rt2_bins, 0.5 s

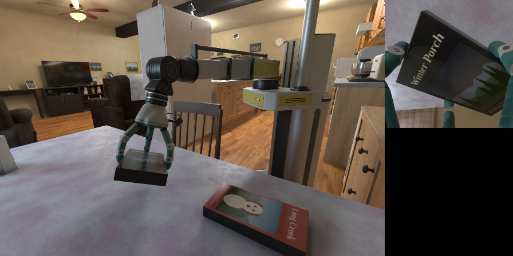R 685 557 85, 27 23 -94, -11 97 21, 117, tips 0 -67 148, 59 34 147, -57 33 147. Camera 597 1009 302, -10 -95 -29, -99 11 -3

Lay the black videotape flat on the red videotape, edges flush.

0 48 181 122 107 137 199 71 128 128 128 128 128 128 128 128 128
